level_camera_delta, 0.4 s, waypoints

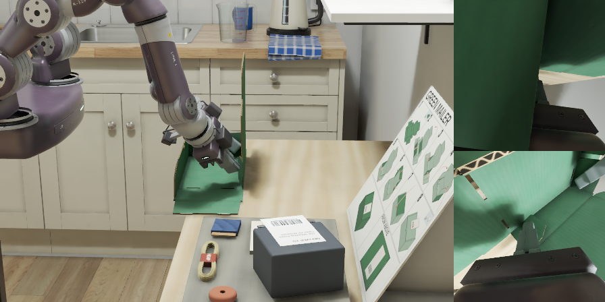R 7 535 1589, 48 73 49, 5 -58 81, 0. L 16 546 1787, 77 63 -9, 12 0 99, 7. Base. Camera 1380, 0 30 95, 100 1 0

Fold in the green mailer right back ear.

R511500504500500500500 L499509500500500497501 B500500500
